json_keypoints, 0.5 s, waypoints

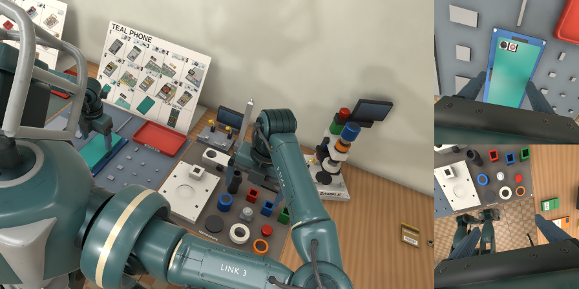R 309 -368 1053, 0 0 -100, 0 -100 0, 110. L 418 179 831, 0 0 -100, 0 -100 0, 81. Base. Camera -194 -404 1675, 68 19 -71, 40 -91 14
{"right": {"points": [309.1, -367.9, 1172.8, 309.0, -302.9, 1052.8, 309.1, -432.9, 1052.7]}, "left": {"points": [417.6, 178.6, 951.0, 417.7, 128.2, 830.9, 418.0, 229.6, 831.2]}, "base": [0.0, 0.0, 0.000]}

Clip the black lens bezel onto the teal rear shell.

{"right": {"points": [309.2, -367.8, 1172.5, 309.2, -302.8, 1052.5, 309.2, -432.8, 1052.5]}, "left": {"points": [542.8, 327.6, 949.2, 543.2, 295.5, 829.3, 542.2, 359.6, 829.2]}, "base": [-0.1, 0.1, 0.000]}
